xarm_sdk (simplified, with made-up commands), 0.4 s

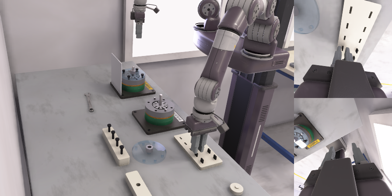R 348 -378 1054, 0 0 -100, -33 -94 0, 56. L 451 406 895, 0 0 -100, -100 0 0, 14. Base. Camera 978 1084 1527, -38 -79 -47, -91 41 6
right.set_servo_cartesian([348.2, -377.8, 1053.5, 179.9, 0.0, -19.5])
right.set_gripper_position(506)
left.set_servo_cartesian([450.6, 405.8, 895.4, -179.9, 0.0, -90.0])
left.set_gripper_position(124)
base.move(0.0, 0.0, 0.0)

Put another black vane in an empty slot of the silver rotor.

right.set_servo_cartesian([348.2, -378.1, 1053.4, 179.9, -0.1, -19.5])
left.set_servo_cartesian([451.2, 405.3, 892.5, -179.7, 0.3, -90.2])
base.move(-0.1, 0.0, 0.0)
